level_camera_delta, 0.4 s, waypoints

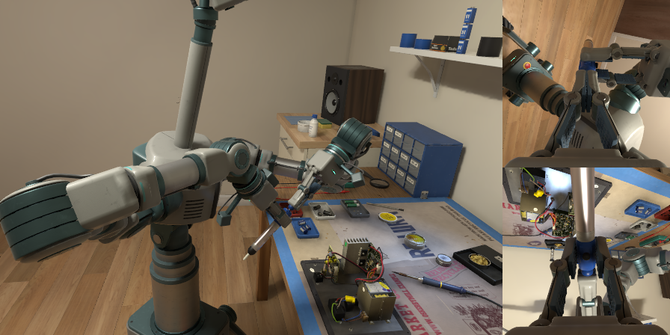R 81 407 681, 54 78 32, -52 0 86, 20. L 118 379 703, -64 65 -40, -56 -76 -34, 0. Base. Camera 1394, 1 38 92, 100 -3 0

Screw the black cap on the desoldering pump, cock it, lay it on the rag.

R505494502501500498480 L510489506500501500500 B500500500
